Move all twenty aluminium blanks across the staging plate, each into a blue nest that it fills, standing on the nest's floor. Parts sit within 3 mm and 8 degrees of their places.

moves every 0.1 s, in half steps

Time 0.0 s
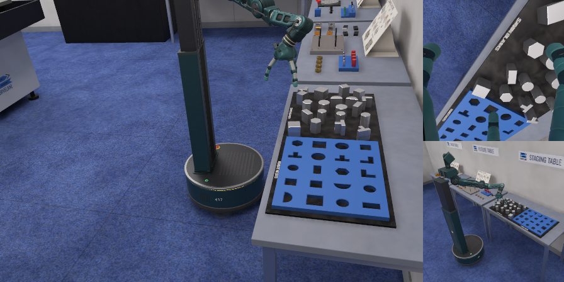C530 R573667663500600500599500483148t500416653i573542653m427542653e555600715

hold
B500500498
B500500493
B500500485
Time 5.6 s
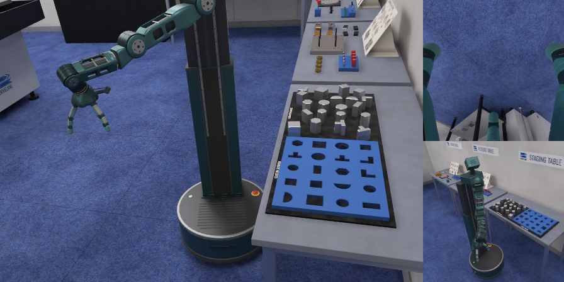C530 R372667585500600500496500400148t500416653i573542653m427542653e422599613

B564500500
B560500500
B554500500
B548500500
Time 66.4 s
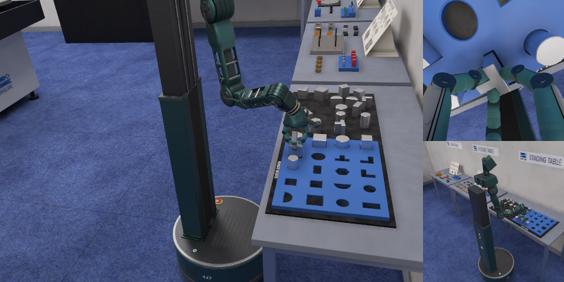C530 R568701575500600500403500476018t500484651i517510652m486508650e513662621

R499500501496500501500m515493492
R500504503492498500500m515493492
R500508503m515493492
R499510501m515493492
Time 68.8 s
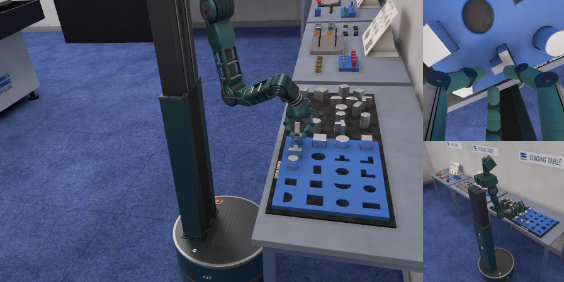C530 R573694582500600500404500472034t500475651i523513652m479512651e515662621

R577500592500484500500t500488501m489506501
R589500601500484500500m493504501
R594500601501484499500t500497500
R594500598501484499500i501501500
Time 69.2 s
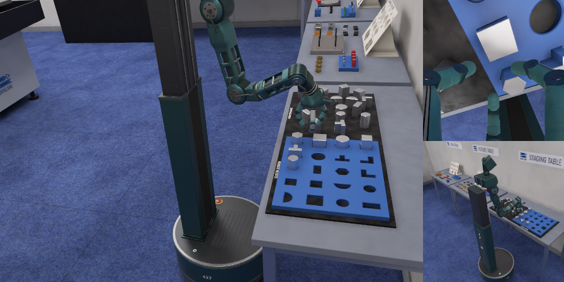C530 R591694603499600500408499461057t500463652i532518652m468518652e521661624

R596500597501484499500
R597500598501486499500
R596500599501488499500
R594500601501488499500
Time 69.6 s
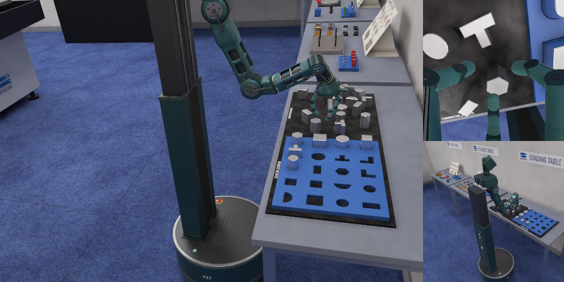C530 R611694624499600500413499451058t500462652i532519652m468519652e535657627

R590500602500488497500
R585500602500490497500
R573498594501492499500
R559500580501492499500
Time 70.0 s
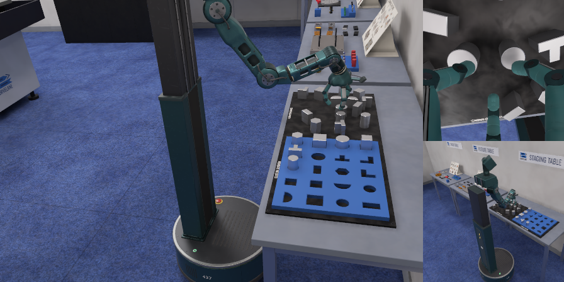C530 R629694646498600499417498445058t500462652i532519652m468519652e550650634

R540506556
R523510531
R509506511
R501502501501498499500
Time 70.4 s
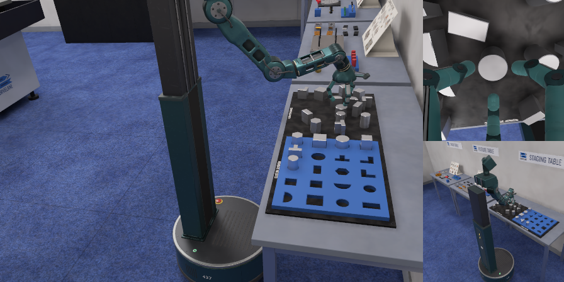C530 R635696654499600499418499443058t500462652i532519652m468519652e556646638

hold
R501500499
hold
R501504499
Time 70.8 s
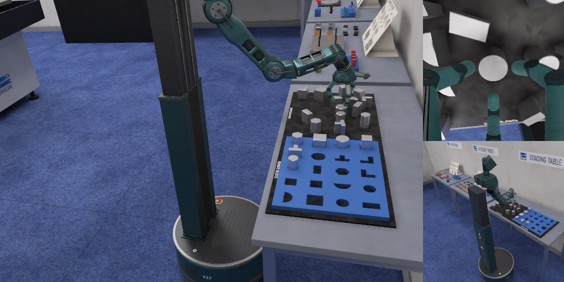C530 R635696654499600500418499442058t500462652i532519652m468519652e556646638

R500516500
R500528500
R500538500500500497500
R500542500
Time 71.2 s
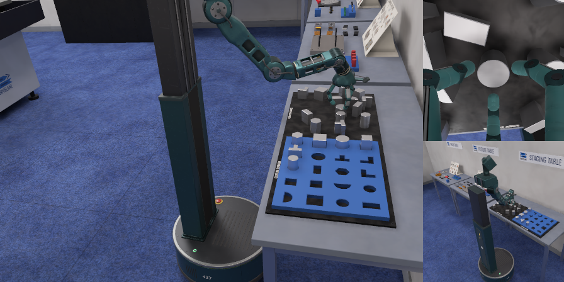C530 R635701654500600500418500442058t500462652i532519652m468519652e555646638

R499534499
R500522500
R500510500
R500502500
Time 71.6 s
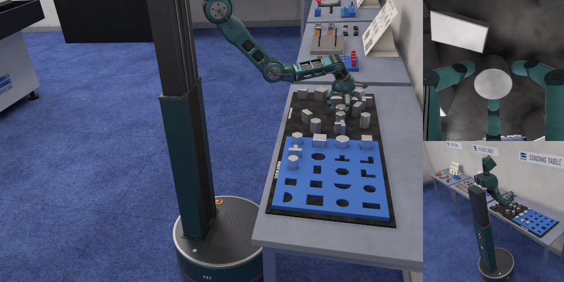C530 R635707654500600500418500442058t500462652i532519652m468519652e555647638

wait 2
Rt500503500i497498500m503498500
Rt500509500i492495500m508495500
Rt500502499i497498499m504498499
Rt500509497i488493496m512493496
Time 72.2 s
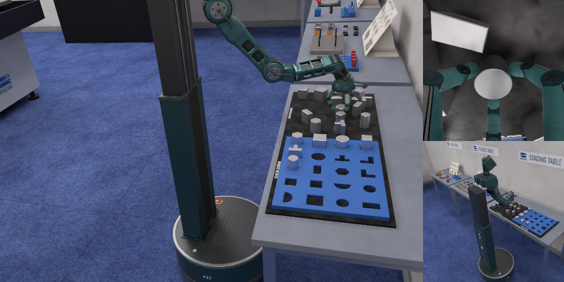C530 R635706654500600500418500442048t500468652i527516652m471516653e555647638

Rt500514495i482489492m520489492
Rt500519494i477487490m524486489
R500492500t500517494
R500472500i479488490
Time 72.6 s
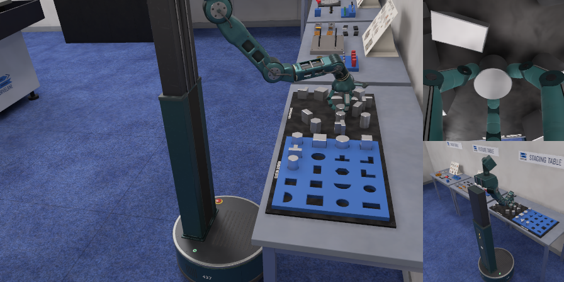C530 R635706654500600500418500442044t500469651i525515651m473515652e555647638

R499448496
R496426484500502500500
R488420466
R477432441
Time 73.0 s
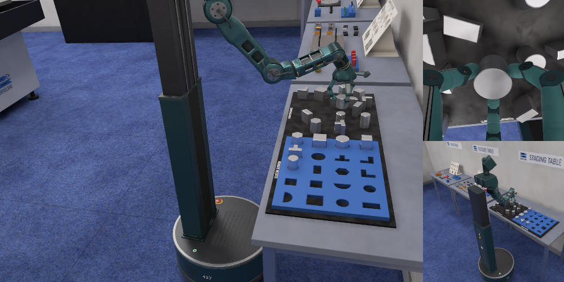C530 R633691649501600500418501443044t500469651i525515651m473515652e554647636

R467452417500502503500
R458474397500504503500
R451490387500506500500
R445498385500506500500
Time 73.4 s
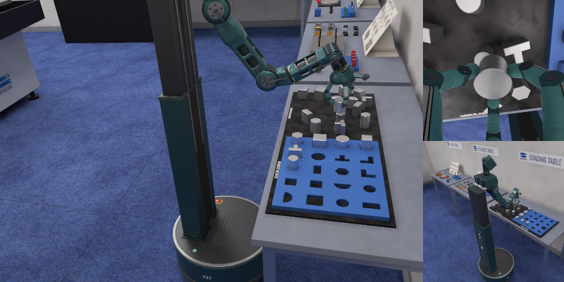C530 R624686627501600500416501446044t500469651i525515651m473515652e548651628

R444500386499504501500
R441500389500504503500
R438498389500506503500
R437498390499506501500
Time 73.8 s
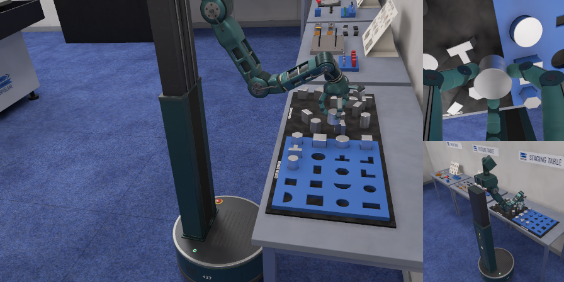C530 R611686603500600500414500449044t500469651i525515651m473515652e541654619

R435498392
R432500395500504500500
R434502399500506500500
R438510409499506501500
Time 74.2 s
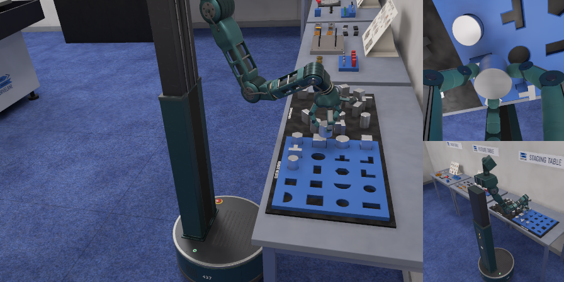C530 R597687580501600500412501452044t500469651i525515651m473515652e534655610

R448524424499504501500
R464546448
R478560471499502501500
R491554489
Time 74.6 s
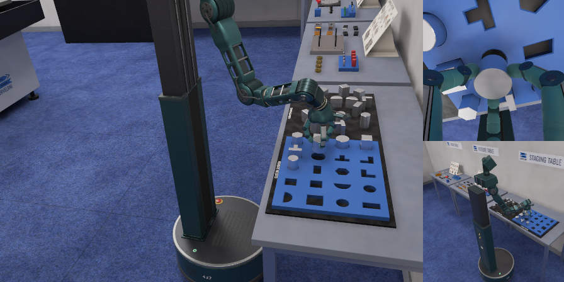C530 R590697570500600500411500454044t500469651i525515651m473515652e530655607

R499536499
R500516500
hold
R500498500
hold
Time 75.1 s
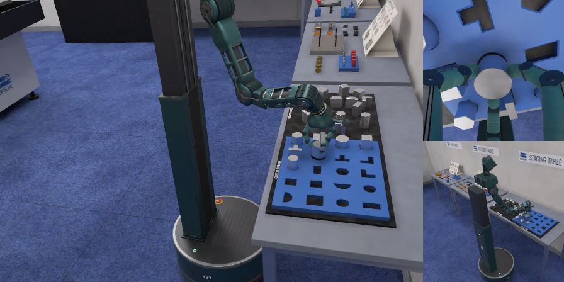C530 R590701570500600500411500454044t500469651i525515651m473515652e529656608

hold
R500502500
R500506500
R499508501
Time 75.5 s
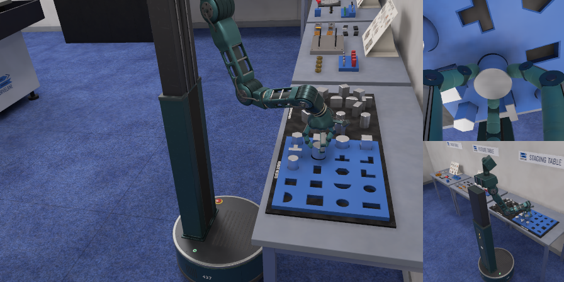C530 R590702570500600500411500454044t500469651i525515651m473515652e529656608

R499510501
R499510501
R500510500
R500510500
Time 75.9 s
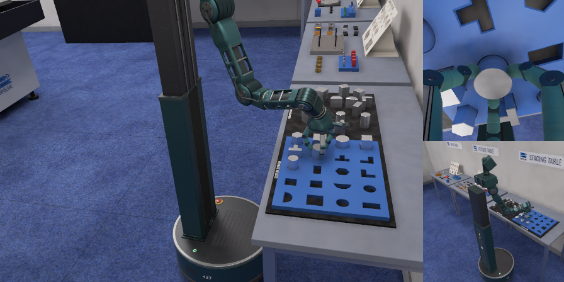C530 R590705570500600500411500454044t500469651i525515651m473515652e528656608

R500510500
R500510500
R500510500
R500506500
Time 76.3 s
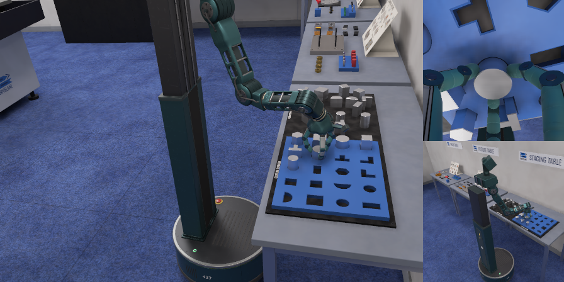C530 R590707570500600500411500454044t500469651i525515651m473515652e528656609

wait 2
Rt500510497i488493495m513492495
R500498500t500501500i499499500m501499500
R500480500t500499500i501500500m499500500
R501458501t500499500i501501500m499501500
